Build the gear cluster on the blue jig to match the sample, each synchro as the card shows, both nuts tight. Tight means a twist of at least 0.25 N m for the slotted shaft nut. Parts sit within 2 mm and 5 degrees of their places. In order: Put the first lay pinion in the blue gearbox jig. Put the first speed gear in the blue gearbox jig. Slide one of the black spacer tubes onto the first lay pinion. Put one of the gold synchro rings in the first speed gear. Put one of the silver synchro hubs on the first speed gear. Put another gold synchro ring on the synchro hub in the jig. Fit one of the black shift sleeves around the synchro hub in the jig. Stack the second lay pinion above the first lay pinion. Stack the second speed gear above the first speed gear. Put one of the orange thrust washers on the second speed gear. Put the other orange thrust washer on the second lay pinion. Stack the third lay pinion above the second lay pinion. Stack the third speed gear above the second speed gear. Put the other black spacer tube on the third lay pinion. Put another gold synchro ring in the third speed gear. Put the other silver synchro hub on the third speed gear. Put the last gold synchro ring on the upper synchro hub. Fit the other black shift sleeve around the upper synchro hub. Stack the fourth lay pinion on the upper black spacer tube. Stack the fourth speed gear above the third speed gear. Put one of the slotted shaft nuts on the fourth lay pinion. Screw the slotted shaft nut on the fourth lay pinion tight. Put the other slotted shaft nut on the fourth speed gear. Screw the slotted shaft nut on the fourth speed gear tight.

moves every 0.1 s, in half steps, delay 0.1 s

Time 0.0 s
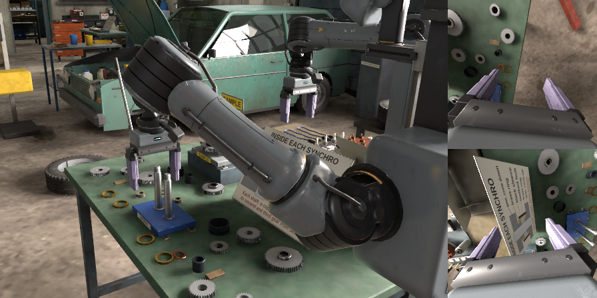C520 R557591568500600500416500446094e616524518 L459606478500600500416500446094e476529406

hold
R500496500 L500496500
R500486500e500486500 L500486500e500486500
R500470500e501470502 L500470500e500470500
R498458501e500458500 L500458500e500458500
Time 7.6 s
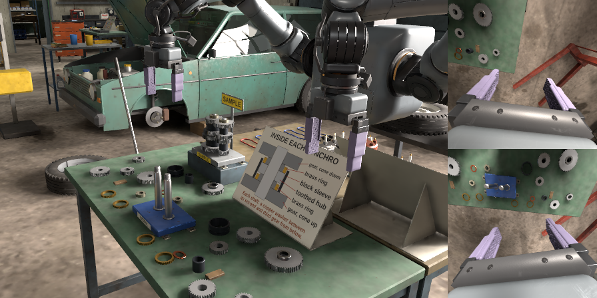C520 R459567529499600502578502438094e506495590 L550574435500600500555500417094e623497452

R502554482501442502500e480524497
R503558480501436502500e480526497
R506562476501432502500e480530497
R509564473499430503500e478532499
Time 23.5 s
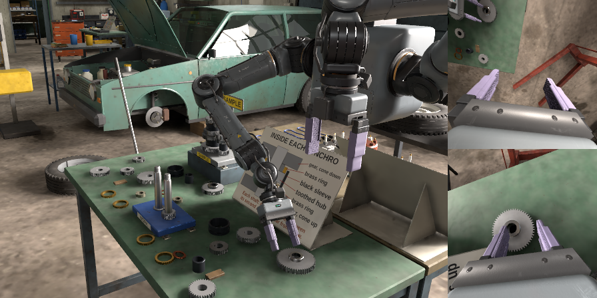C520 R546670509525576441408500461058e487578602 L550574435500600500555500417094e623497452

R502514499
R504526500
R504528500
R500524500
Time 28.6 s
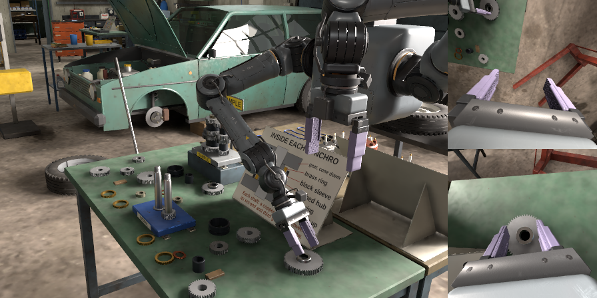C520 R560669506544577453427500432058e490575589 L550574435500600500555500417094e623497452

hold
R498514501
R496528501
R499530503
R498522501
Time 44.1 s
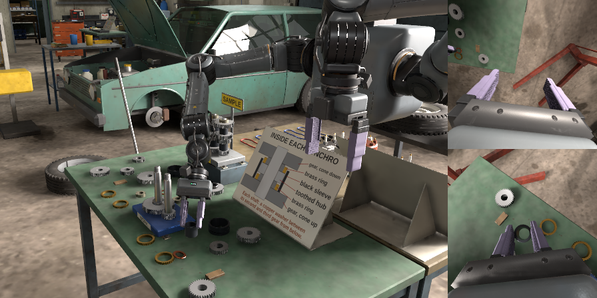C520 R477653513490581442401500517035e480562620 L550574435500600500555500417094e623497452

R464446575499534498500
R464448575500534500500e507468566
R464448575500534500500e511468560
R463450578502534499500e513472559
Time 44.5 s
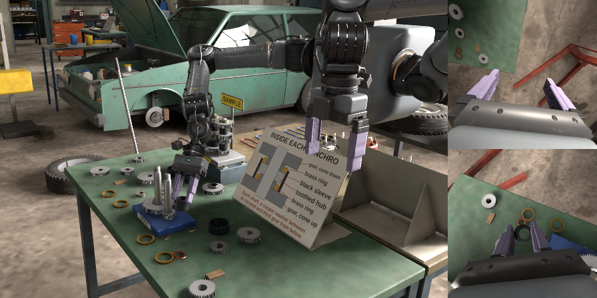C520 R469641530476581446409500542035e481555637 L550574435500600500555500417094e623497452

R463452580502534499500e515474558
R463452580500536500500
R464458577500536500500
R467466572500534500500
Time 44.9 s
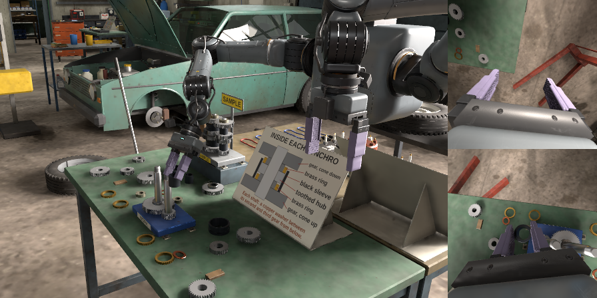C520 R461630547463581455423501564035e484550650 L550574435500600500555500417094e623497452

R472476562500534500500
R478492544502530499500
R485504529502522499500
R492510514501512502500
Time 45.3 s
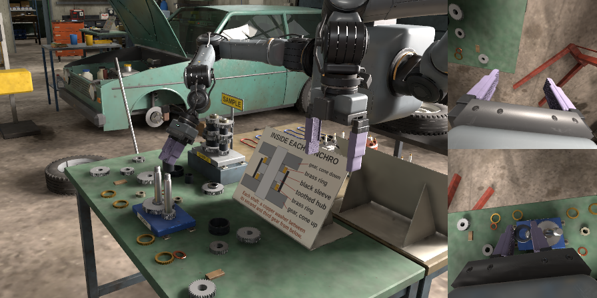C520 R455625561453581465441501581035e487548657 L550574435500600500555500417094e623497452

R498510505
R500506500
hold
hold
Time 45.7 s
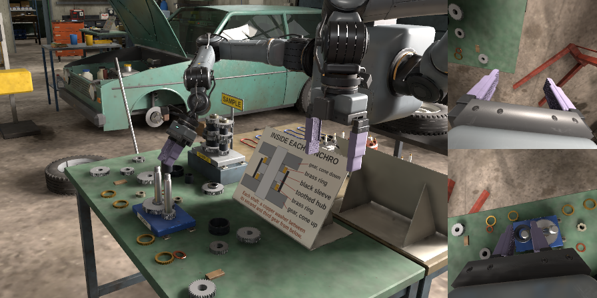C520 R453627562450581468446500584035e487549657 L550574435500600500555500417094e623497452

R500510500
R499520498
R500524500
R500522500
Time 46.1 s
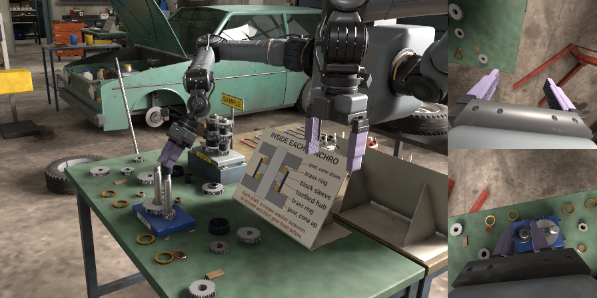C520 R453629562451581468446500584035e487550656 L550574435500600500555500417094e623497452

R500530500e496504495
R500540500
R500554500499500498500
R500570500
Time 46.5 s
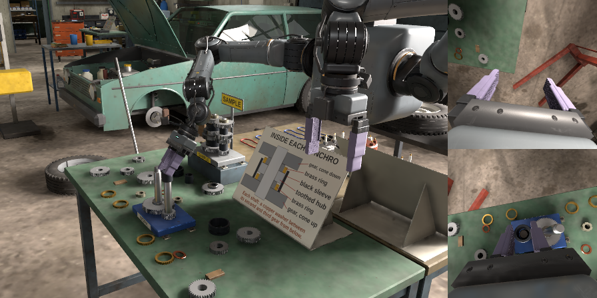C520 R453636562451581468446500584035e486551655 L550574435500600500555500417094e623497452

R501580497
R499582498
R500572500
R500558500
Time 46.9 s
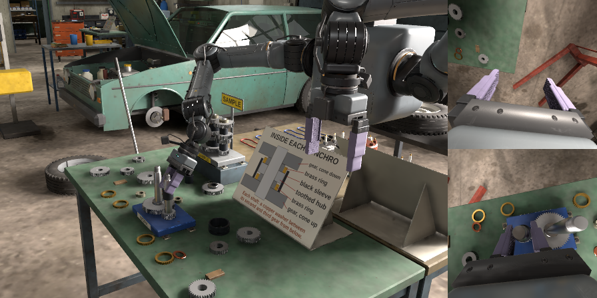C520 R453655562451581468446500584035e486561651 L550574435500600500555500417094e623497452

R500540500e496512484
R500526500
R500510500
R500502500
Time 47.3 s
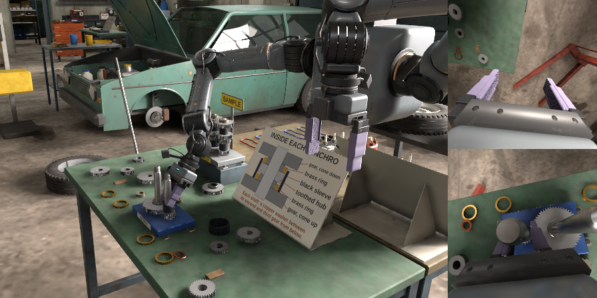C520 R453663562451581468446501584035e485563649 L550574435500600500555500417094e623497452

hold
hold
R500500500500500500510
hold
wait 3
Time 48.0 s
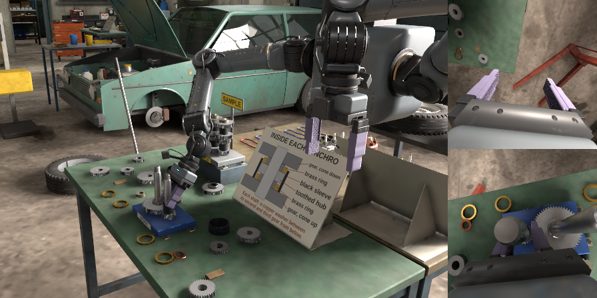C520 R453663562451581468446501584045e485563649 L550574435500600500555500417094e623497452

hold
R506494504
R519480512
R534466524500504500528
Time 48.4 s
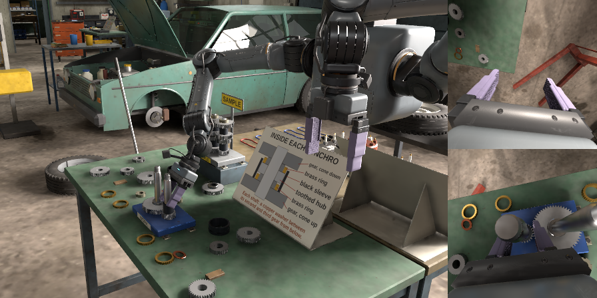C520 R454662563451581468446501584045e485563650 L550574435500600500555500417094e623497452

R548458533501508502500
R546460545501514502500
R530466559500520500500
R504474575500522500500
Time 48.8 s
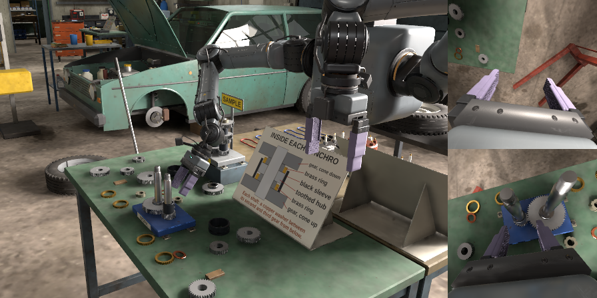C520 R464654571448581472453500588065e488560658 L550574435500600500555500417094e623497452

R479484589499522503500
R461494596499522503500
R447502594501522502500
R436506586501522502500
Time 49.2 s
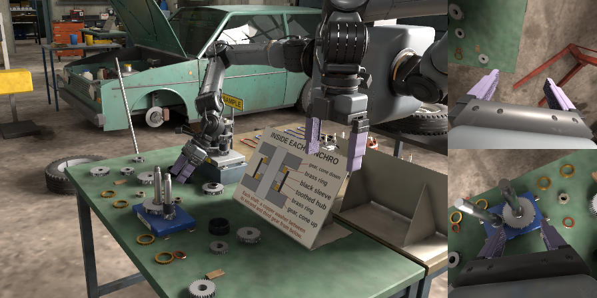C520 R458651591443580481468500595073e497557672 L550574435500600500555500417094e623497452

R428508578501522502500
R421510570500522500500e505492509
R413512558498522501500e492494490
R406516545499522503500
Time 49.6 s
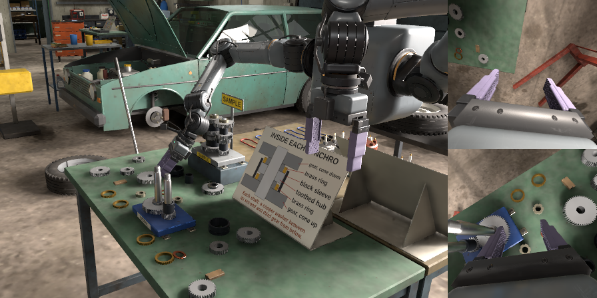C520 R442653607440580490484500599073e501555678 L550574435500600500555500417094e623497452

R404518535501522502500
R403520525501524502500
R399520516501524502500
R400522511501522502500
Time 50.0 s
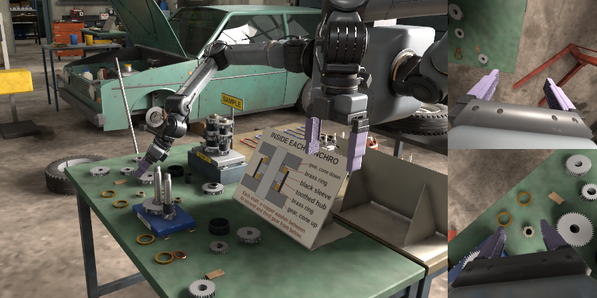C520 R420657614438579501502500600073e495557670 L550574435500600500555500417094e623497452

R399524509501522504500
R405528509501522504500
R415530508501522502500
R436532506501520502500
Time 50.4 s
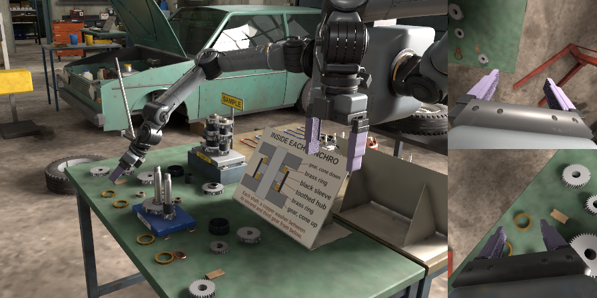C520 R398663617438578512519500598073e487563654 L550574435500600500555500417094e623497452

R458530503501516502500
R477526502501512502500
R492518501
R500510500
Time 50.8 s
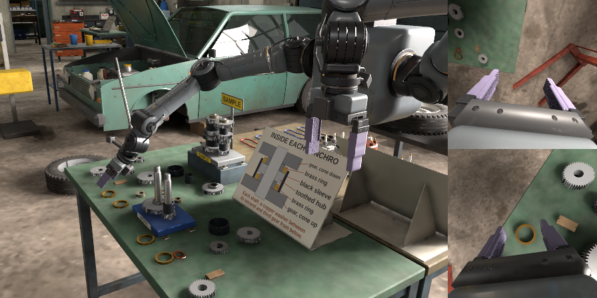C520 R390669617439577518529500596073e484570639 L550574435500600500555500417094e623497452

hold
hold
hold
hold
R499512503
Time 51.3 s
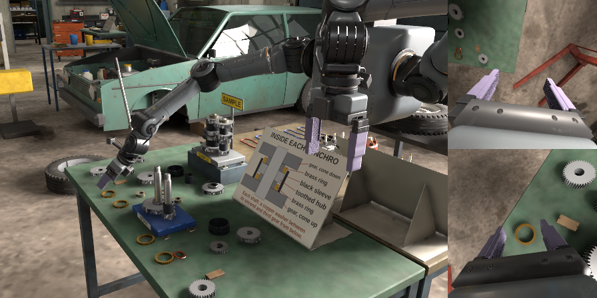C520 R390669617439577519529500596073e484571638 L550574435500600500555500417094e623497452

R499526503
R500538500
R501540502
R500530500
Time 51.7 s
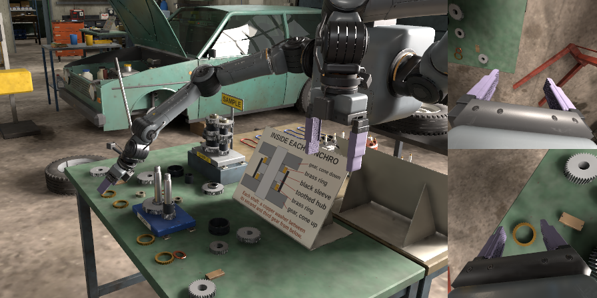C520 R390677618439577519529500596073e485576634 L550574435500600500555500417094e623497452

R500520500
R500510500
hold
hold
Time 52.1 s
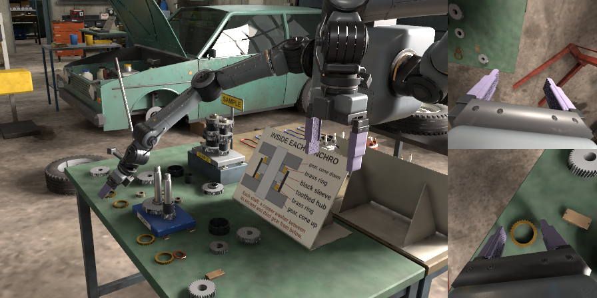C520 R390679618439577519529500596073e485579632 L550574435500600500555500417094e623497452

R498500501501500502460
R500500500501500502460
R500500500500500500460
hold
R500500500500500500460
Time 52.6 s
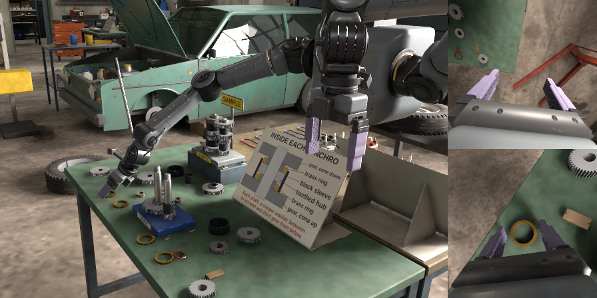C520 R390679618438576519529500596063e485579632 L550574435500600500555500417094e623497452

R500500500500500500490
R500500500500500500490
R500500500500500500490
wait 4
R500480500
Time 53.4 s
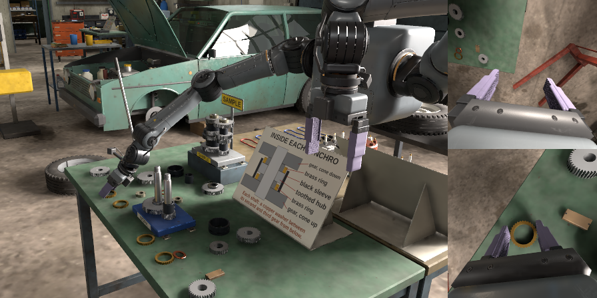C520 R390679618438576519529500596056e485579632 L550574435500600500555500417094e623497452

R500460500
R499450498500492500500
R504450494500482500500e496450546
R520446484499474498500e501444559
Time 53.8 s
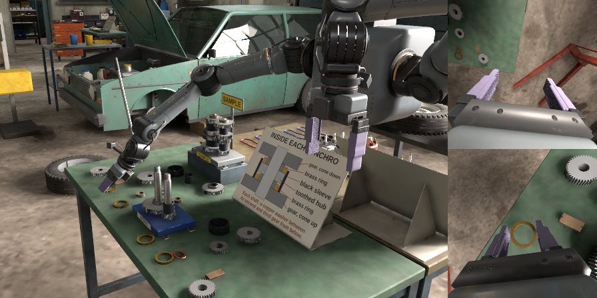C520 R390672617438576517527500596056e484573638 L550574435500600500555500417094e623497452

R533440473499470498500
R544434464500466500500
R551430460500466500500
R556428454500466500500
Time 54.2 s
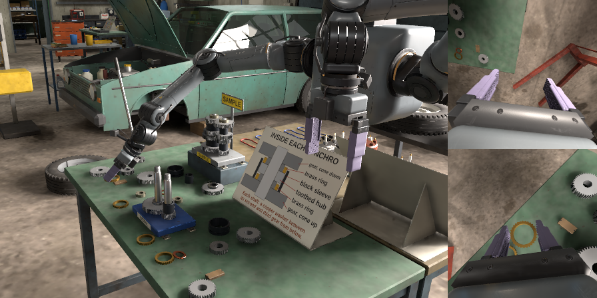C520 R396659612436576503505500600056e486561652 L550574435500600500555500417094e623497452

R557430453500466500500
R561434452499466498500
R564436449499466498500
R570444447500466500500
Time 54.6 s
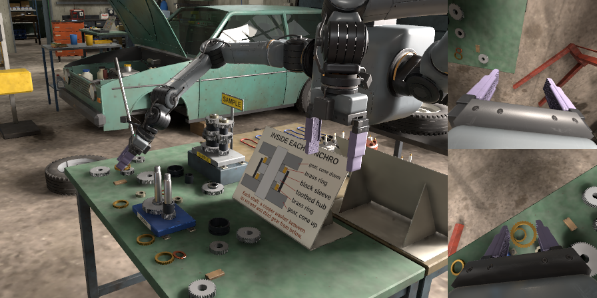C520 R410644602437577487480500598056e492554666 L550574435500600500555500417094e623497452

R574452445500466500500
R577462442500466500500
R578470439500466500500
R575482445499468498500e508492510
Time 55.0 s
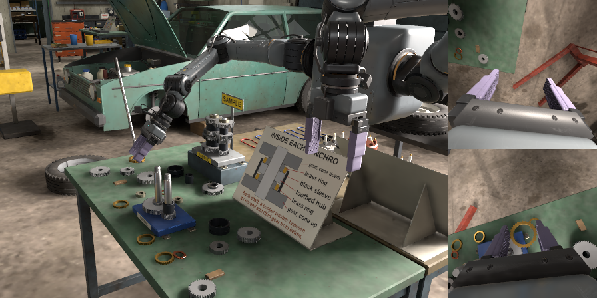C520 R426633590442576472456500590056e497551673 L550574435500600500555500417094e623497452

R567490450499468498500e504490505
R552496462500472500500e504498505
R539500473500478500500
R520504486
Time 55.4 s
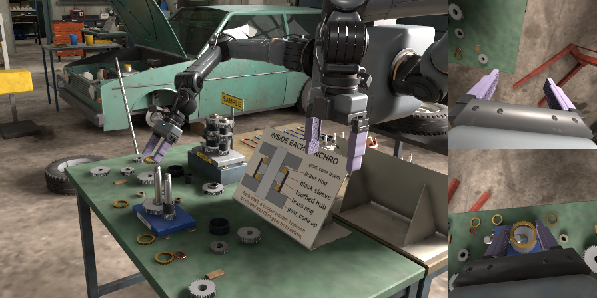C520 R440630580451577459436500577056e499550675 L550574435500600500555500417094e623497452

R506506493500496500500
hold
hold
hold
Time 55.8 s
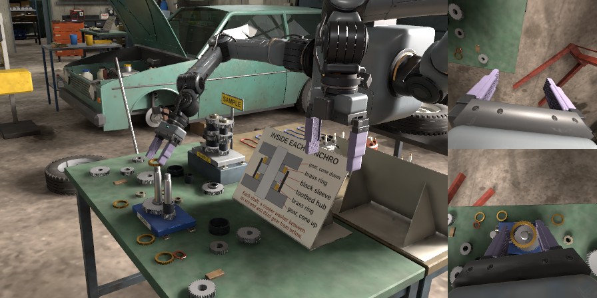C520 R443631578453577457432500573056e499550675 L550574435500600500555500417094e623497452

R501512504497500499500
R502522506
R505526507
R503524503
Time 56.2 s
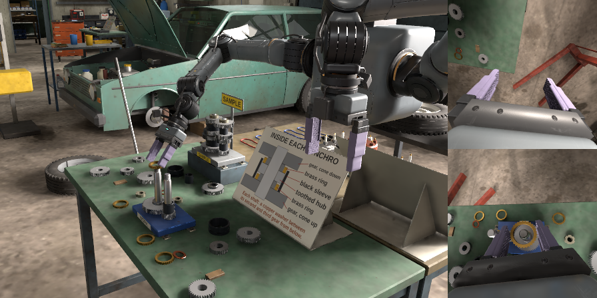C520 R444635579453577456432501573056e499551675 L550574435500600500555500417094e623497452

R503528501
R501536502
R500548500
R500558500
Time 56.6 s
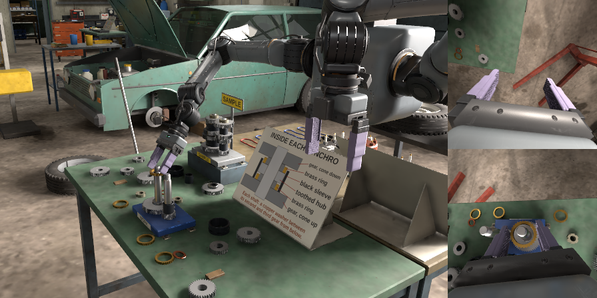C520 R444642579453577456432501573056e498553674 L550574435500600500555500417094e623497452

R500568500
R502572499499500503500
R502564499492500507500e488522479
R501552502488500513500e495526487
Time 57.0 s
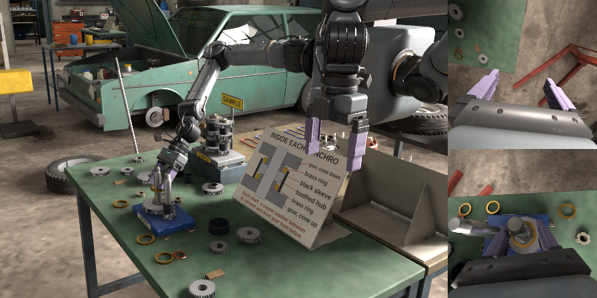C520 R444657578452575455432501573056e495557670 L550574435500600500555500417094e623497452

R501538504488500515500e500526494
R504526505490500512500
R501516502
R498512501
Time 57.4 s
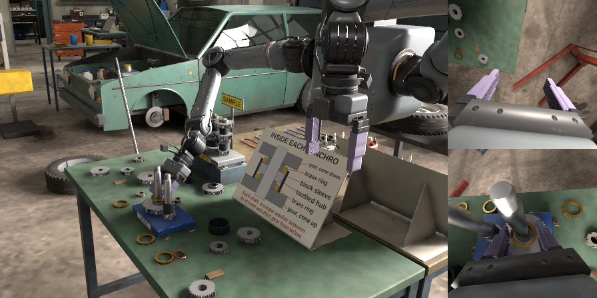C520 R444664579446567449432500573056e494563667 L550574435500600500555500417094e623497452

R497506497e502510499
R497504497e506512504
R497504497502500499500e502508499
R495506498503500497500e495500493
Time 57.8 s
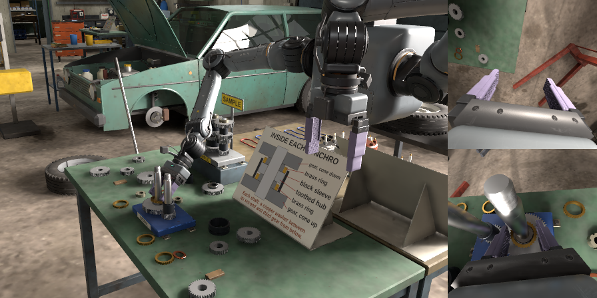C520 R444666578446567449432501573056e495565667 L550574435500600500555500417094e623497452

R495506498506500493500
R497504499509500490500
R497502499511500490500
R500504500511500490500
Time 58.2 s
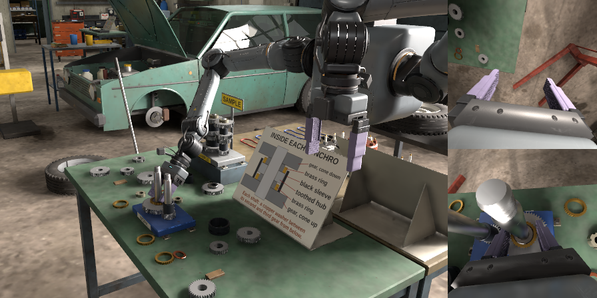C520 R443667578450573453432501573056e493564666 L550574435500600500555500417094e623497452

R500502500506500493500
hold
hold
R500502500
R500506500500500500510
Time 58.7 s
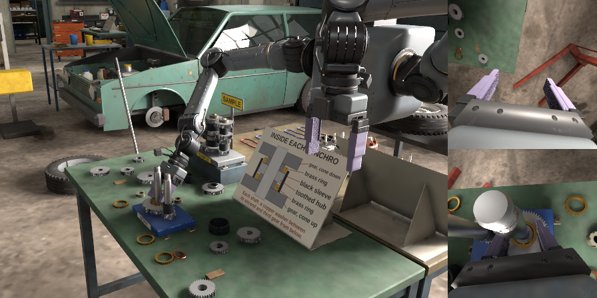C520 R443667578453576455432500573056e492563664 L550574435500600500555500417094e623497452

hold
hold
hold
hold
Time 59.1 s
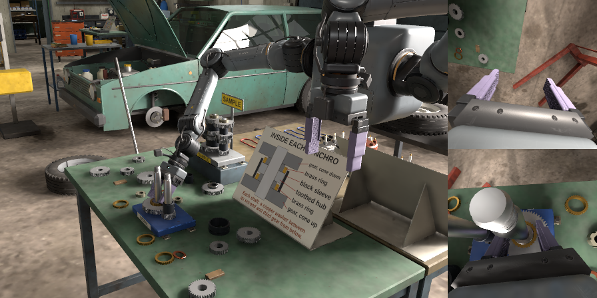C520 R443668578453576456432500573058e492564664 L550574435500600500555500417094e623497452

R498500501
R501498502
R510488509
R520476518500500500508
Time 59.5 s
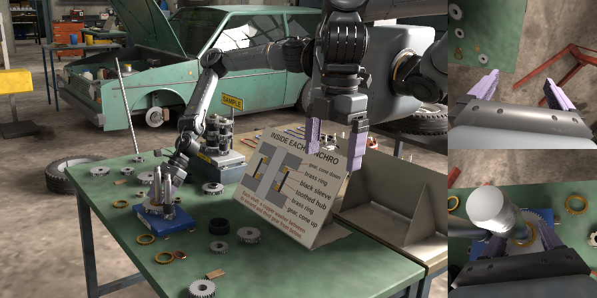C520 R443668578453576455432500573066e492564664 L550574435500600500555500417094e623497452

R532466529500492500500
R544462533500482500500
R549468523500474500500
R551474505499468498500
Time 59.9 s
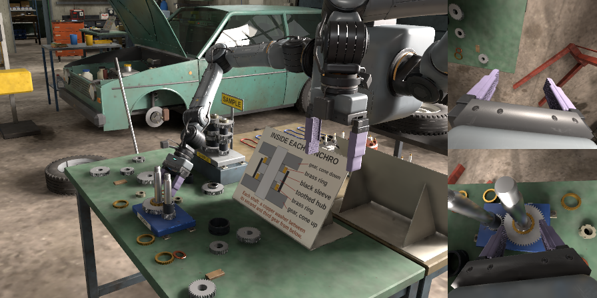C520 R450661584456576453427500568074e498559673 L550574435500600500555500417094e623497452

R555482476499464498500
R559490453500464500500
R562498432500466500500
R562504420500466500500e465506457
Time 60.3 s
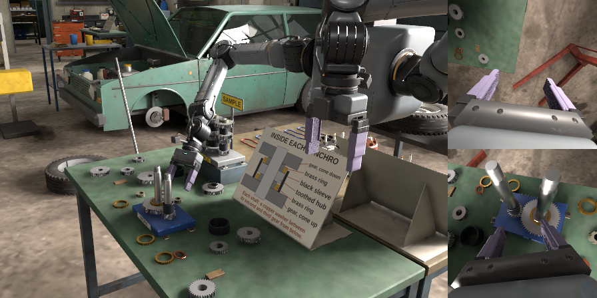C520 R464657578471576442411500545074e500558676 L550574435500600500555500417094e623497452

R557508417500466500500
R552508415500466500500
R552510415500464500500
R552512415500464500500
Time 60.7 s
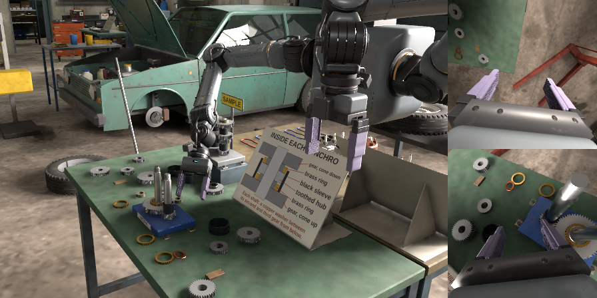C520 R475658562485576437403500523074e493560666 L550574435500600500555500417094e623497452

R551512417499466498500e465514421
R551512417499466498500e467510416
R548514416500466500500
R549518418500466500500
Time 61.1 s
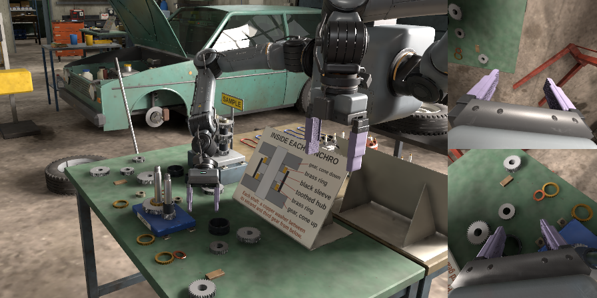C520 R486661543503576435400501497074e485563650 L550574435500600500555500417094e623497452

R546520428500466500500
R539522439500466500500
R526522456500472500500
R518522474500478500500
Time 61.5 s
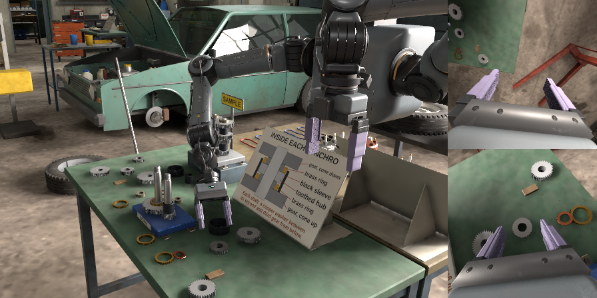C520 R496666527519576438404501471074e482567631 L550574435500600500555500417094e623497452

R509518490500488500500
R501510497
R498504501
hold
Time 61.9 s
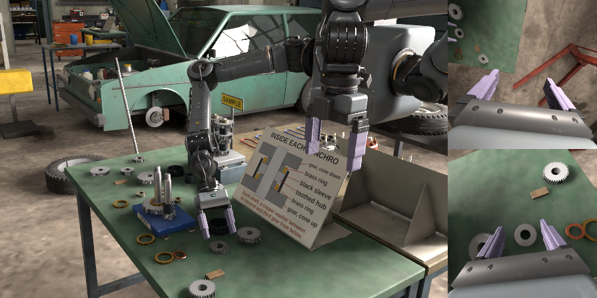C520 R499669524526576441408501461074e482569625 L550574435500600500555500417094e623497452

R500502500
hold
R500502500
R500512500501500502500
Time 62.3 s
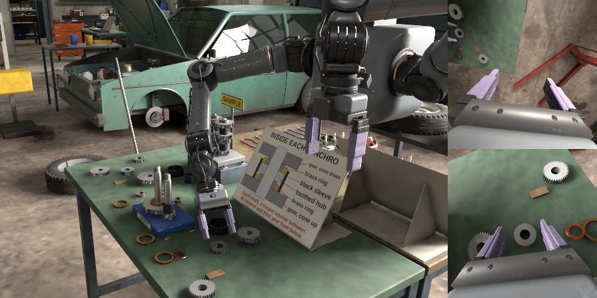C520 R498670524526576441408501461074e482569625 L550574435500600500555500417094e623497452

R499524498
R502534499
R500536500
R500530500
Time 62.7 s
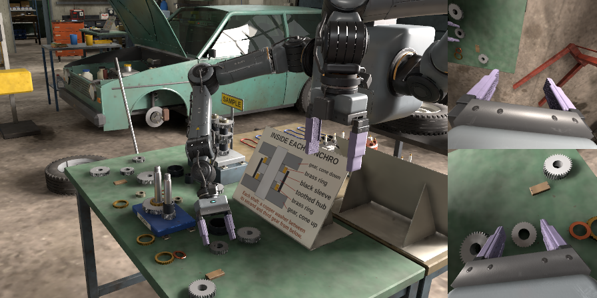C520 R499675524525577441408500461074e483572623 L550574435500600500555500417094e623497452

R498520501
hold
hold
R500500500500500500460
